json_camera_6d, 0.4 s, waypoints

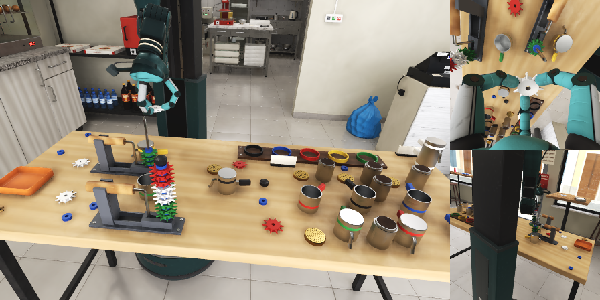R -201 -110 740, -2 86 50, 23 -49 84, 34, tips 0 -20 135, 24 14 136, -24 14 136. Base. Camera 521, 3 -86 -51
{"arm": {"position": [-0.201, -0.110, 0.740], "rotation": [-0.972, -0.137, 0.189, 0.232, -0.485, 0.843], "gripper": 0.034, "thumb": [0.000, -0.020, 0.135], "index": [0.024, 0.014, 0.136], "middle": [-0.024, 0.014, 0.136]}, "base": [0.000, 0.000, 0.000]}

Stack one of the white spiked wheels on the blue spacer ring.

{"arm": {"position": [-0.231, -0.130, 0.757], "rotation": [-0.957, -0.173, 0.233, 0.289, -0.484, 0.826], "gripper": 0.019, "thumb": [0.000, -0.019, 0.135], "index": [0.021, 0.012, 0.134], "middle": [-0.021, 0.012, 0.134]}, "base": [0.000, 0.000, 0.000]}
